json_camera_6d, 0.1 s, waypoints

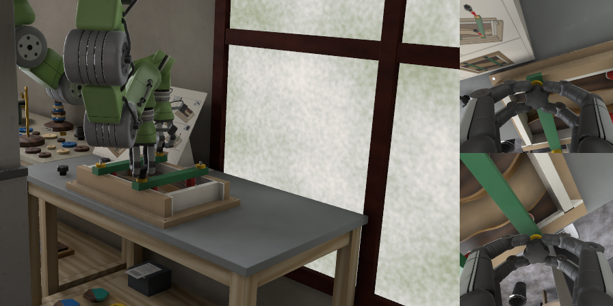R -229 59 1579, -4 97 25, 26 25 -93, 15, tips 18 -16 129, 18 15 129, -18 15 129, -18 -15 129. L -215 -14 1849, -4 97 24, 50 23 -84, 14, tips 19 16 129, 18 -14 129, -18 -14 129, -18 15 130. Base. Camera 1333, 4 -97 -24
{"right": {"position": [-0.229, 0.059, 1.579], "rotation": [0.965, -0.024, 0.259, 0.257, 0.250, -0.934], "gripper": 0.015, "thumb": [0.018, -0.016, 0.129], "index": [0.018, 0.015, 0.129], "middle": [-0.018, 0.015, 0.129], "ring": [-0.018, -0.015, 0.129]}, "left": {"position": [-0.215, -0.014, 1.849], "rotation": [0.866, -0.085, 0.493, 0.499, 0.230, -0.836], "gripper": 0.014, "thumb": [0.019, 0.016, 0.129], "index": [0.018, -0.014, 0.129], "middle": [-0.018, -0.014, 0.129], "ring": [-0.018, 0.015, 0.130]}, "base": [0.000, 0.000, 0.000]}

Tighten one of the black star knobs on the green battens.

{"right": {"position": [-0.229, 0.058, 1.579], "rotation": [0.870, 0.157, -0.467, -0.491, 0.196, -0.849], "gripper": 0.001, "thumb": [0.018, -0.009, 0.126], "index": [0.018, 0.005, 0.123], "middle": [-0.018, 0.006, 0.124], "ring": [-0.018, -0.004, 0.123]}, "left": {"position": [-0.215, -0.015, 1.849], "rotation": [0.866, -0.084, 0.493, 0.498, 0.230, -0.836], "gripper": 0.000, "thumb": [0.019, 0.011, 0.126], "index": [0.017, -0.002, 0.122], "middle": [-0.019, -0.003, 0.123], "ring": [-0.019, 0.001, 0.122]}, "base": [0.000, 0.000, 0.000]}
